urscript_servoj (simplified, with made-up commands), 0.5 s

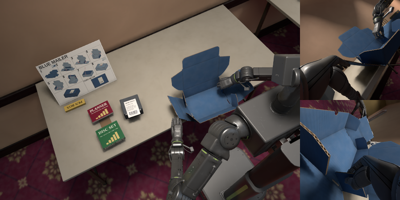R joints 29 48 -62 111 -134 43 150, 437 -114 817, 34 -9 -93, 18 98 -3, 0, tips 12 32 103, 17 42 105, 2 41 103, -10 42 101, -24 41 92. L joints -46 55 -8 116 39 18 -5, 327 255 833, 55 -30 -78, -69 37 -63, 81, tips 12 11 103, 17 -86 105, 3 -90 106, -11 -91 102, -23 -86 87. Torso joints 772. Base. Camera -138 546 2112, 48 -15 -87, -43 -90 -9
right: servoj([0.5074, 0.8386, -1.0875, 1.9392, -2.3457, 0.7524, 2.6120])
right: rq_move(255)
right: set_thumb([0.012, 0.032, 0.103])
right: set_index([0.017, 0.042, 0.105])
right: set_middle([0.002, 0.041, 0.103])
right: set_ring([-0.010, 0.042, 0.101])
right: set_little([-0.024, 0.041, 0.092])
left: servoj([-0.8015, 0.9536, -0.1371, 2.0233, 0.6834, 0.3207, -0.0846])
left: rq_move(0)
left: set_thumb([0.012, 0.011, 0.103])
left: set_index([0.017, -0.086, 0.105])
left: set_middle([0.003, -0.090, 0.106])
left: set_ring([-0.011, -0.091, 0.102])
left: set_little([-0.023, -0.086, 0.087])
set_torso([0.772])
set_base([0.000, 0.000, 0.0000])

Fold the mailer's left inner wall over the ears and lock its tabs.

right: servoj([0.4795, 0.8354, -1.0793, 1.9336, -2.3654, 0.7311, 2.6361])
right: set_thumb([0.017, 0.063, 0.086])
right: set_index([0.016, 0.022, 0.094])
right: set_middle([0.004, 0.034, 0.100])
right: set_ring([-0.009, 0.040, 0.101])
right: set_little([-0.025, 0.039, 0.092])
left: servoj([-0.7296, 0.8854, -0.1742, 2.0069, 0.6733, 0.3013, -0.1053])
left: set_thumb([0.012, 0.021, 0.097])
left: set_index([0.018, -0.101, 0.097])
left: set_middle([0.003, -0.103, 0.097])
left: set_ring([-0.011, -0.100, 0.096])
left: set_little([-0.024, -0.098, 0.078])
set_base([0.000, 0.000, -0.0002])
